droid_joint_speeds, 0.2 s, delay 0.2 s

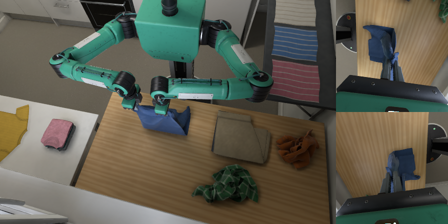R joints 100 30 -81 107 102 -100 -10, 513 -76 1085, 0 1 -100, -100 0 0, 7. L joints 106 29 -88 106 105 -96 -12, 516 71 1087, 1 1 -100, 100 0 1, 7. Torso joints 599. Base. Camera 915 263 1984, -40 -18 -90, -23 97 -9

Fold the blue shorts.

[0.02, 0.00, 0.01, -0.01, 0.02, -0.01, 0.00, 0.96, 0.01, 0.00, 0.01, -0.01, 0.01, -0.01, -0.01, 0.96, -0.012, 0.000, 0.000, 0.00]
